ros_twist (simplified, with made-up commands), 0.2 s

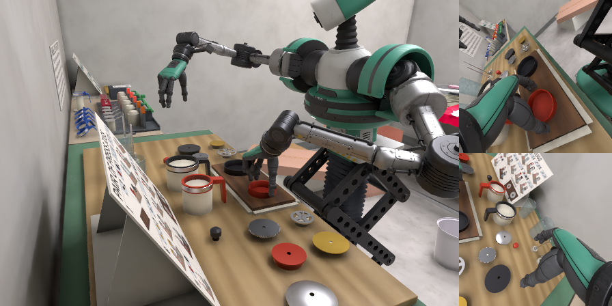R 518 -271 222, 0 0 -100, 78 63 0, 93, tips 16 -7 124, 23 100 126, 6 101 125, -10 41 66, -21 39 59. L 384 113 59, 2 0 -100, 1 100 0, 89, tips 15 5 124, 24 -99 125, 6 -99 125, -10 -40 66, -22 -39 60. Base. Camera 799 831 466, -38 -85 -36, -92 40 1

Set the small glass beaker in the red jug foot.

right_twist: {linear: {x: 0.091, y: 0.125, z: -0.028}, angular: {x: 0.01, y: 0.01, z: -0.20}}
right_gripper: {position: 0.081}
right_thumb: {thumb_x: -0.002, thumb_y: 0.026, thumb_z: 0.008}
right_index: {index_x: 0.000, index_y: -0.005, index_z: 0.005}
right_middle: {middle_x: 0.000, middle_y: -0.020, middle_z: 0.003}
right_ring: {ring_x: 0.000, ring_y: 0.000, ring_z: 0.000}
right_little: {little_x: 0.000, little_y: 0.000, little_z: 0.000}
left_twist: {linear: {x: 0.051, y: 0.089, z: 0.123}, angular: {x: 0.00, y: 0.00, z: 0.36}}
left_gripper: {position: 0.089}
left_thumb: {thumb_x: 0.000, thumb_y: 0.000, thumb_z: 0.000}
left_index: {index_x: 0.000, index_y: 0.000, index_z: 0.000}
left_middle: {middle_x: 0.000, middle_y: 0.000, middle_z: 0.000}
left_ring: {ring_x: 0.000, ring_y: 0.000, ring_z: 0.000}
left_little: {little_x: 0.000, little_y: 0.000, little_z: 0.000}
cmd_vel: {linear: {x: 0.000, y: 0.000}, angular: {z: 0.00}}
